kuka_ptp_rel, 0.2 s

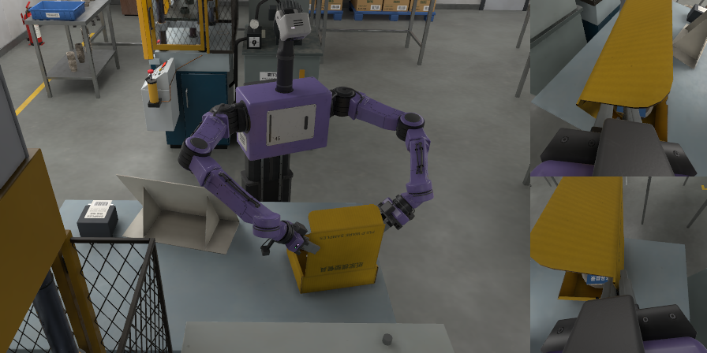R joints 99 40 64 73 -7 -65 -68, 605 -118 1036, 2 76 -65, 100 0 3, 8. L joints 87 38 83 71 -21 -71 -57, 604 87 1036, -3 -76 -65, -100 4 -1, 22. Torso joints 826. Base. Camera 1566 -654 2047, -77 30 -56, 35 94 1

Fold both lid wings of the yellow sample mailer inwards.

R: PTP_REL {A1 -0.05, A2 -0.06, A3 0.02, A4 -0.11, A5 0.04, A6 -0.06, A7 -0.01}
R: GRIP(4.4)
L: PTP_REL {A1 -0.19, A2 -0.03, A3 0.11, A4 -0.21, A5 0.20, A6 0.02, A7 -0.19}
L: GRIP(22.2)
